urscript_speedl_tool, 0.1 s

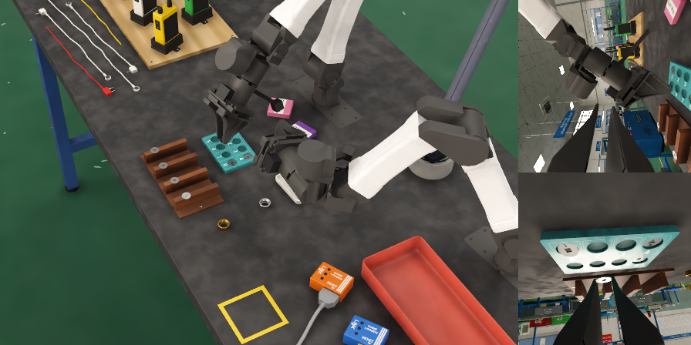R -66 1318 1399, -52 75 -42, 65 2 -76, 18. L 57 1181 1284, -47 -4 88, -30 94 -12, 16. Camera 2207, 1 71 70, 100 -1 0

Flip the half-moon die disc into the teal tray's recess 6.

speedl(in_tool([0.031, -0.019, 0.042, 0.19, 0.19, 0.33]), a=5) # right
rq_move(199) # right
speedl(in_tool([0.000, 0.000, 0.000, 0.00, 0.00, 0.00]), a=5) # left
rq_move(201) # left
